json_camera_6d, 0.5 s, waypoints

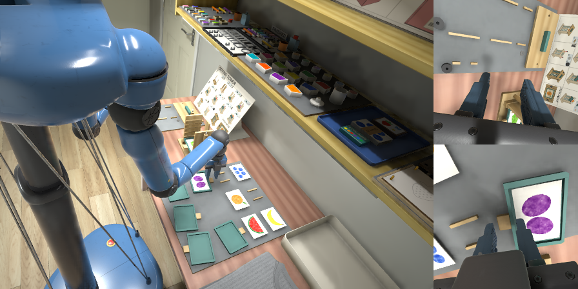R -24 143 1244, -17 75 64, -95 6 -32, 31. L -357 -243 1356, 27 47 84, 86 -51 1, 46. Base. Camera 954, 17 -75 -64
{"right": {"position": [-0.024, 0.143, 1.244], "rotation": [0.281, 0.657, -0.699, -0.945, 0.063, -0.321], "gripper": 0.031}, "left": {"position": [-0.357, -0.243, 1.356], "rotation": [-0.431, -0.721, 0.543, 0.863, -0.506, 0.013], "gripper": 0.046}, "base": [0.000, 0.000, 0.000]}

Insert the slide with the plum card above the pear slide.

{"right": {"position": [-0.026, 0.159, 1.259], "rotation": [0.281, 0.657, -0.699, -0.945, 0.063, -0.321], "gripper": 0.031}, "left": {"position": [-0.357, -0.243, 1.356], "rotation": [-0.431, -0.721, 0.543, 0.863, -0.506, 0.013], "gripper": 0.046}, "base": [0.000, 0.000, 0.000]}
